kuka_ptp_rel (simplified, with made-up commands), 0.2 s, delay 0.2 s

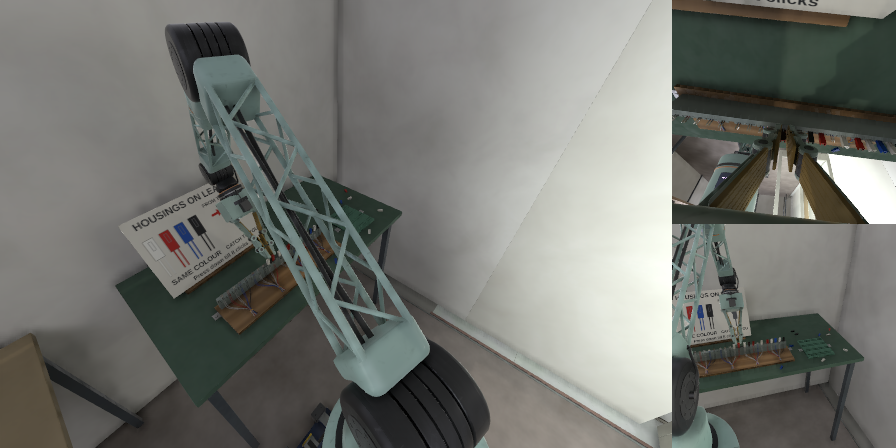R joints 14 57 88 -10 70 -8, 679 -223 97, -58 -2 -81, 1 -100 1, 10. Torso joints 181. Camera 34 145 820, 49 -58 -64, -76 -64 0

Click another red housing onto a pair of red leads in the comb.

PTP_REL {A1 0.02, A2 -0.09, A3 -0.02, A4 -0.01, A5 0.11, A6 -0.03}
GRIP(0.0)
